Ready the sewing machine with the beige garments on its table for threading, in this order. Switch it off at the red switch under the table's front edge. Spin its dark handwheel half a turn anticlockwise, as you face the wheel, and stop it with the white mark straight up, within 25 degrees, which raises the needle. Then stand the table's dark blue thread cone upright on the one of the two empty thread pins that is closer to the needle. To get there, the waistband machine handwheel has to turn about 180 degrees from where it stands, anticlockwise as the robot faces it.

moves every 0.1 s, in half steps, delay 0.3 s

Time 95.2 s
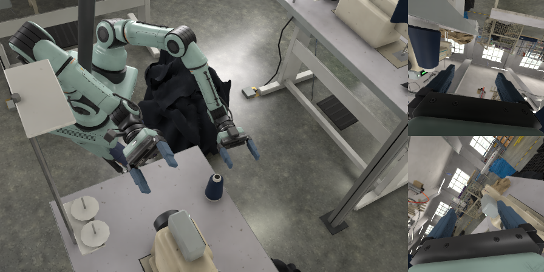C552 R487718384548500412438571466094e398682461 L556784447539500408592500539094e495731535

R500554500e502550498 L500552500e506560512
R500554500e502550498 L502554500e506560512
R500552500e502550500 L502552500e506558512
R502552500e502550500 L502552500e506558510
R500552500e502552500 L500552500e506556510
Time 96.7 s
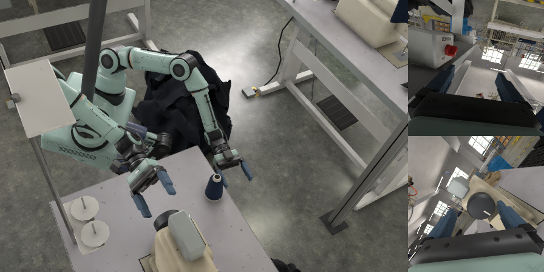C552 R487753385548500412438570466094e399716461 L556819446539500408592500539094e500768543

R500500500
L500502500
hold
hold
L496502484
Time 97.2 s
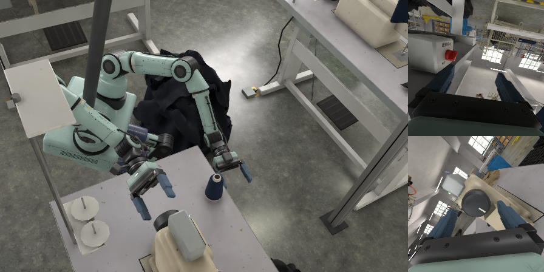C552 R487755385548500412438570466094e398719462 L557821447539500408592500539094e501770545

L490502470
L488502456
L492500456
L500502460
L504502466
L506500472
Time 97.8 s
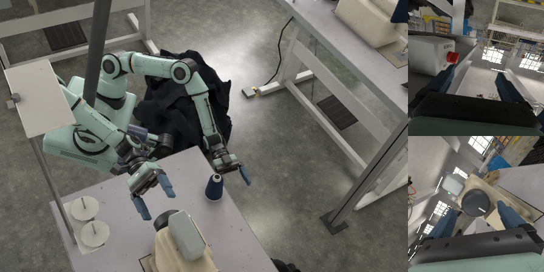C552 R487755385548500412438570466094e398719462 L555821443539500408592500539094e500771543

L508498478
L508494484
L508490486500502500500
L508488488
L508486488
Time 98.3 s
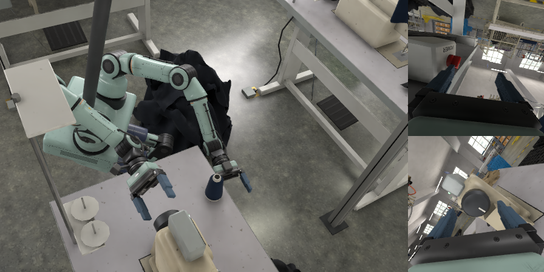C552 R487755385548500412438570466094e398719462 L556821436539500408592500539094e499775538

L506488486
L508488484
L510488480
L508494482
L506500486
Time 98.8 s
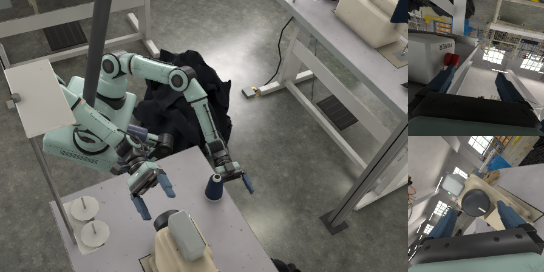C552 R487755385548500412438570466094e398720462 L557820434538501407593500538094e499776537

L506502488
L504502490
hold
hold
hold
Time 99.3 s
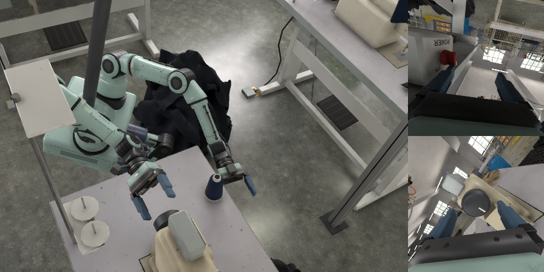C552 R487755385548500412438570466094e398719462 L559818430538500407593500538094e498778535

L502500500
R500500496 L502500502
R508500482500500498500 L496500520
R518500466 L492498542500498500500
R528500454 L491496574
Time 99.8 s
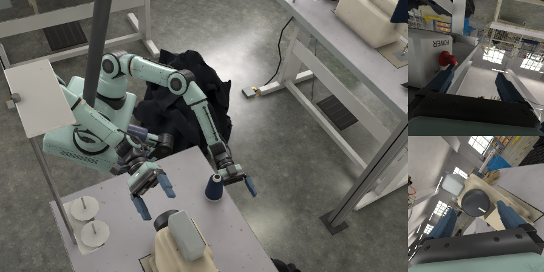C552 R487755385548500412438570466094e398720462 L559818430538500407593500538094e498778534

R531500450 L493496598
R528498454 L503496612
R522498460500500498460 L511496616
R514500474500500500460 L517496598
R508500488498500506460 L515498576
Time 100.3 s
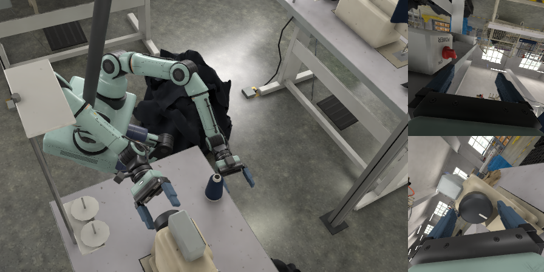C552 R492755376548500412438571466094e405719458 L558817444539500408592500539094e500769545

R506500490480502538490 L510500542
R506500492459502576490
R508500492441502605490
R508500492435502617500
R510500492435502619500
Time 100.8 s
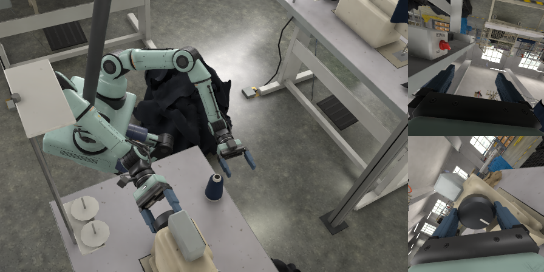C552 R494754374548500413432563462081e408719457 L560816459539500408592500539094e502765554

R510502492435502619500
R510502492435502621500
R508504492437502613500
R508504492453500582500
R506502492474500544514
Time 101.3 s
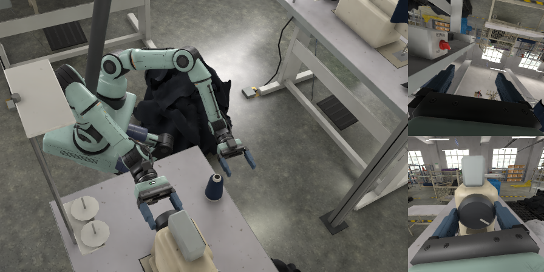C552 R495754375549500413418465455080e414716463 L560816459539500408592500539094e502765554

hold
hold
hold
R498500500504500494500
R498500498520500462500
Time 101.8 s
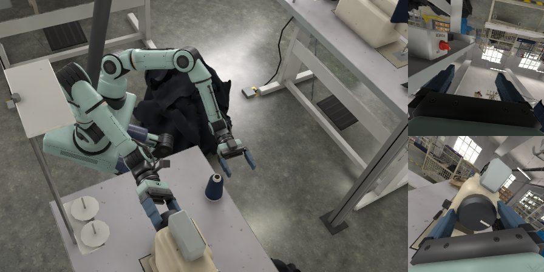C552 R496755373548500413438430466094e417716465 L561817459539500408592500539094e502765554

R496498498543500424500
R496498498557500395500
R496498498565500385500
R496500498565500383500
R494500498567500381500
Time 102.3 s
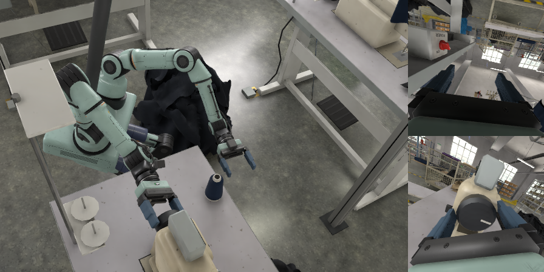C552 R495755373548500412423453457094e416716464 L561817459539500408592500539094e502765554

R494502498565500381500
R496502498563500387500
R498502498545500420500
R498500500524500456500
hold
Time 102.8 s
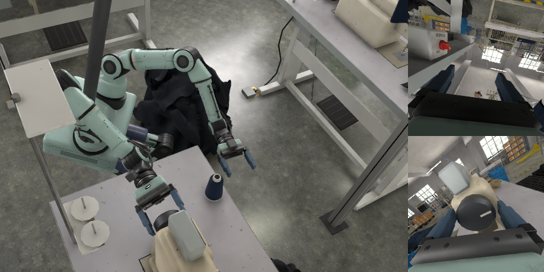C552 R494755373548500412422546457094e411718459 L561817459539500408592500539094e502765554

hold
hold
R502502500500500502460
R502502500496500508460
R504500500482500534460
R504500500465500566490
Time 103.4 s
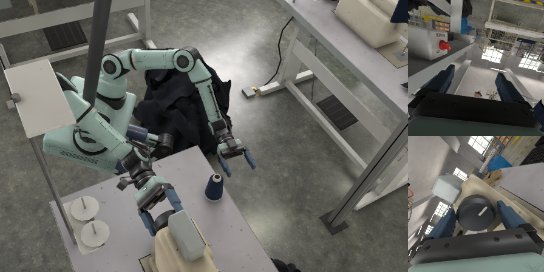C552 R494755373548500412439572466094e408719457 L561817459539500408592500539094e502765554

R504500500453500590490
R506500500447500597490
R506502502447500599500
R506502502445500599500
R506502502445500599500
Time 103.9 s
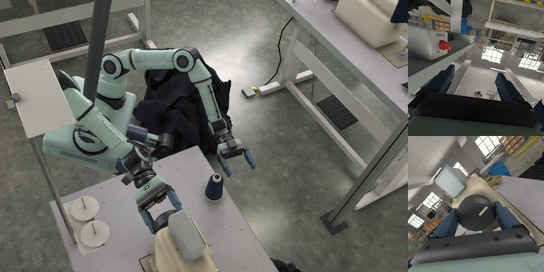C552 R494754373548500413419538455081e411718460 L561817459539500408592500539094e502765554

R506504502445500599500
R504504500445500597500
R504506500449500593500
R504504500463500566500
R502504500480500536513
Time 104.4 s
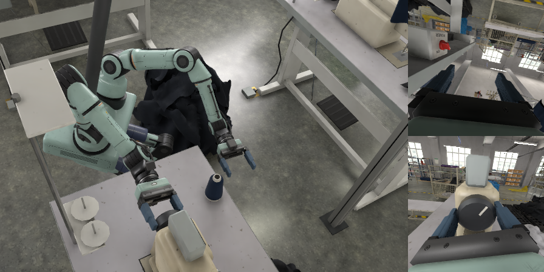C552 R495754373548500413418466454081e415716463 L561817459539500408592500539094e502765554

hold
hold
hold
hold
hold
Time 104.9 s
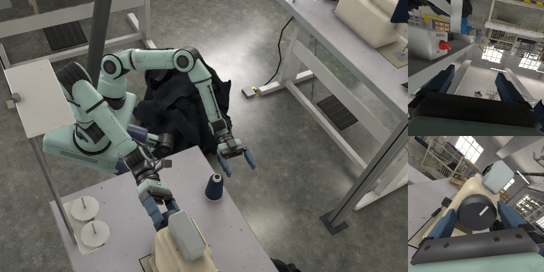C552 R496755374549500413443425468094e417716465 L561817459539500408592500539094e502765554

R490500518502502500500
R478500542504504498500
R469500572512508494500
R471500588518510490500
R495502584526514486500
R521506568530518484496
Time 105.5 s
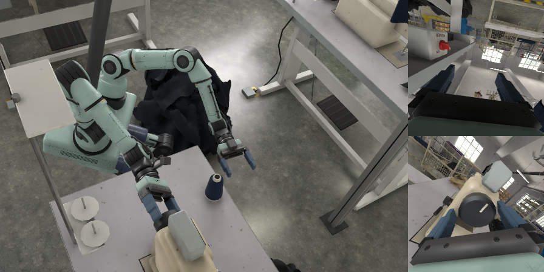C552 R493755379547501412441426467094e414715468 L561817459539500408592500539094e502765554

R543508552536522484500
R552508547538522482500
R554508547538522482500
R554510547538520480497
R556512547538522482500
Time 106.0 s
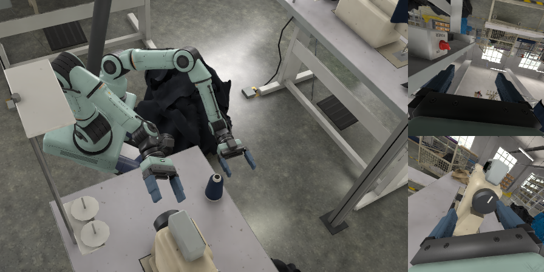C552 R497756393536517408429441461090e413714473 L561817459539500408592500539094e502765554

R556514549538522482500
R557516551538522482500
R557520553536520482497
R559522553536520482500
R559522553536520482500
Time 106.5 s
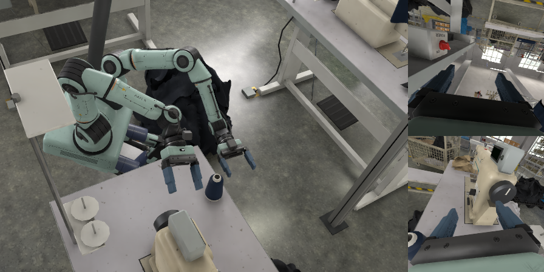C552 R507758402527535410418460460087e420715469 L561817459539500408592500539094e502765554

R561524555538522480500
R561526555538522480497
R561528555536522482500
R559526553534520482500
R552522547528516486500
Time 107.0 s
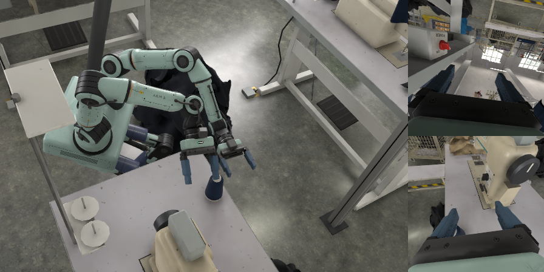C552 R519762413519555419408482466081e432718461 L561817459539500408592500539094e502765554

R540518536522512488500
R524510520514508494500
hold
hold
hold
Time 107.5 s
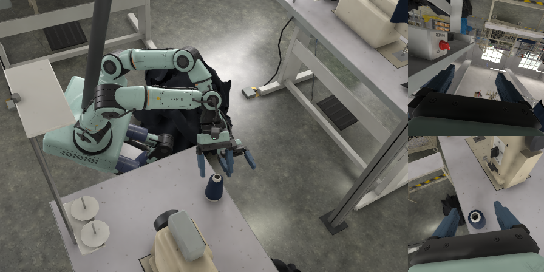C552 R530767423517570430403499476081e445724456 L561817459539500408592500539094e502765554

R500516496500500500497
R504534490
R506558484
R508572482500500500497
R506576484
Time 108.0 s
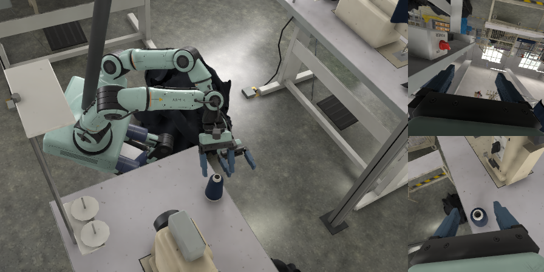C552 R531769423516571432403500477078e447725455 L561817459539500408592500539094e502765554

R504572490
R502560494
R500548498
R500532500
hold
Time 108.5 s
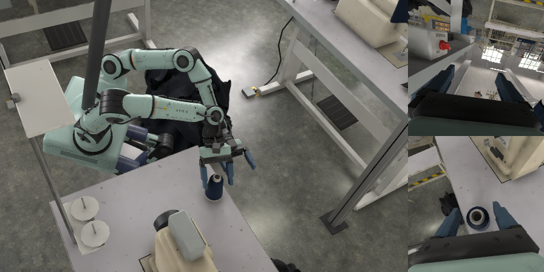C552 R533783420516571432403500477075e450727454 L561817459539500408592500539094e502765554

hold
R500500500500500498460
R500498500500500498460
R500498500500500500460
R500498500500500500490
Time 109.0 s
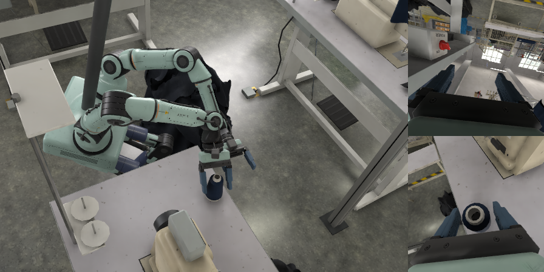C552 R533788420516571432403500477058e451728453 L561817459539500408592500539094e502765554

R500500500500500500490
R500500502500500500490
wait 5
R496476498
R490450494500502500500
R476414486500506500500
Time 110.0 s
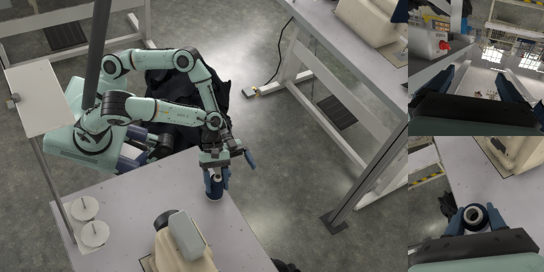C552 R532788420516571432403500477049e451727453 L561817459539500408592500539094e502765554

R462394480500510500500
R444386469500514500500
R426390461498516500500
R410404451498520500500
R401416445500520500500
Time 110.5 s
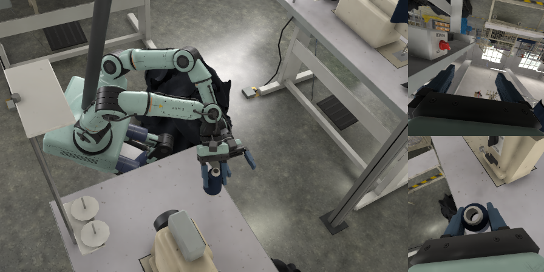C552 R528774418514571431402500480049e447725455 L561817459539500408592500539094e502765554

R395430441500522500500
R389438439500522500500
R385448439500522500500
R383452437500522500500e446484537
R383458437500522500500e454486536
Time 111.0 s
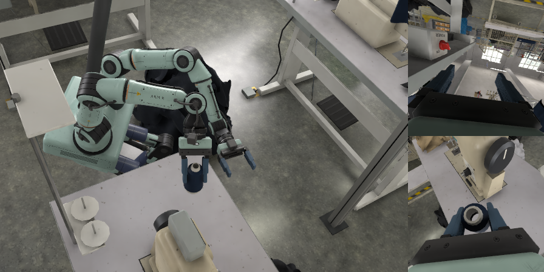C552 R507754406504571430400500495049e431718461 L561817459539500408592500539094e502765554

R381460435500524500500
R381464437500522500500
R381468437500522500500
R383474437500520502500
R383478437500520502500
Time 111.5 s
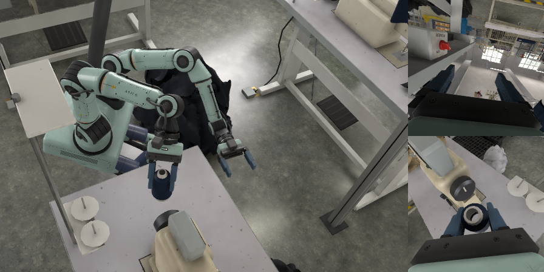C552 R485746394493571430401501510049e423715467 L561817459539500408592500539094e502765554

R385486437500518502500
R389492439500516500500
R393502443500514500500
R399506445498514500500
R410510453498512500500
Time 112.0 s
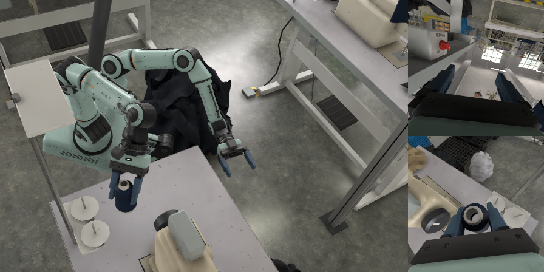C552 R458742380482571432403500525049e415715471 L561817459539500408592500539094e502765554

R428508461
R456504476500504500500
R478502488
hold
hold
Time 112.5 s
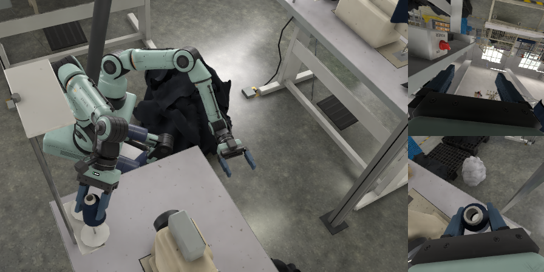C552 R441743371478571433405500532049e413715471 L561817459539500408592500539094e502765554

hold
R502516502
R502532500
R502548500
R500554500
R500556500
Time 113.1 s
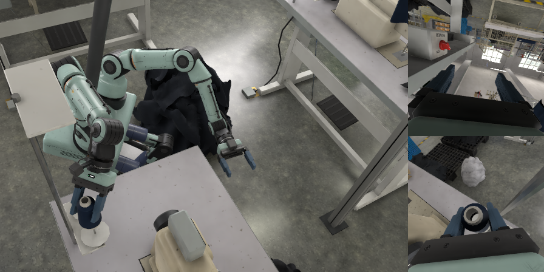C552 R439743370477571433405500532049e412715471 L561817459539500408592500539094e502765554

R500558500
R500554500
R500548500
R502538502
R502530502
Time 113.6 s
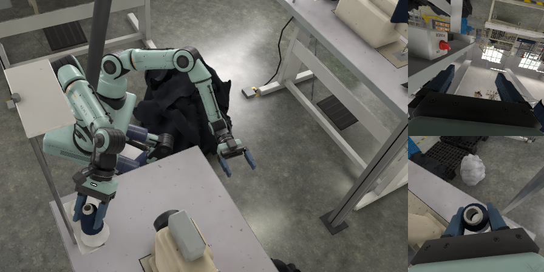C552 R439754370477571433405500532049e412715472 L561817459539500408592500539094e502765554

hold
R500508500
hold
hold
R500500500500500500517
